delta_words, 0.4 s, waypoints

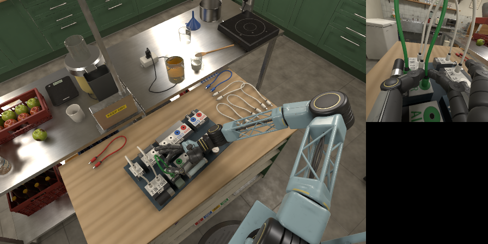R -136 993 412, -86 24 -44, -48 -9 87, 2, tips 0 -16 174, 30 96 176, 0 9 177, -30 95 176. Base. Camera 1087, -6 83 55, 100 7 0

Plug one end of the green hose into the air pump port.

R right 4 up 2 away 2 tipaway 0 close 2t500495500i500521488m500504498r500522487 B500500500
